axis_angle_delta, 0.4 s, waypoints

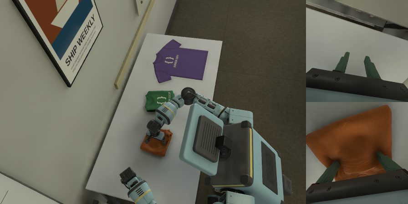R 580 -149 23, 1 0 -100, 97 -26 1, 106. L 649 191 96, 1 -4 -100, 100 -1 2, 43. Base. Camera 298 553 1638, 19 -52 -83, -98 -19 -10

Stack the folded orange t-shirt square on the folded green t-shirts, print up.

right position: 0.0 -0.3 -0.1; rotation: 0.09 -0.11 -0.99 3.3; gripper: 10.6
left position: 0.0 0.0 0.0
